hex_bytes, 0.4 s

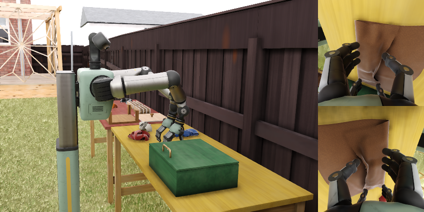R 87 576 1777, -29 95 -9, -91 -30 -30, 53, tips 0 -36 145, 23 35 147, 0 35 146, -23 35 147. L 40 575 1910, -30 95 -10, 90 32 30, 54, tips 0 36 145, 23 -35 146, 0 -35 147, -23 -34 147. Base. Camera 634, 0 18 98, 100 -1 0

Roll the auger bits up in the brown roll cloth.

8117D881F800800800A7D8008467FF8007BB7FF8007BC7FF8007BB7FF80D83382181A8107FBA758007BA7FF8008457FF8008457FF80084D800800800800
